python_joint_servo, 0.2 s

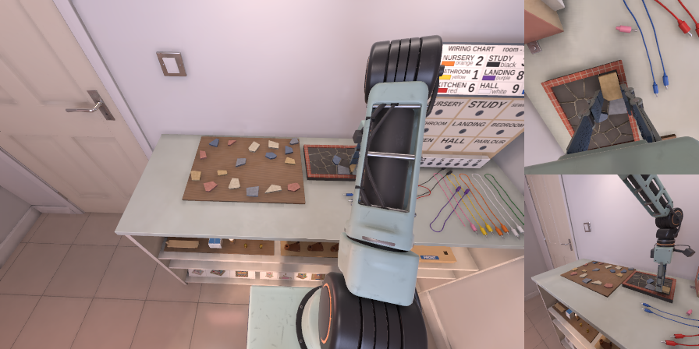R joints 10 53 -19 81 19 49 56, 571 -214 56, -1 0 -100, -100 0 1, 40. Torso joints 437. Base. Camera -4 137 707, 62 2 -78, 3 -100 0
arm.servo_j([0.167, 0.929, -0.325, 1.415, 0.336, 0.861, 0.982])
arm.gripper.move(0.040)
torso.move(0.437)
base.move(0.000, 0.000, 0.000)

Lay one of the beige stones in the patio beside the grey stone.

arm.servo_j([0.171, 0.939, -0.321, 1.416, 0.340, 0.850, 0.978])
arm.gripper.move(0.035)
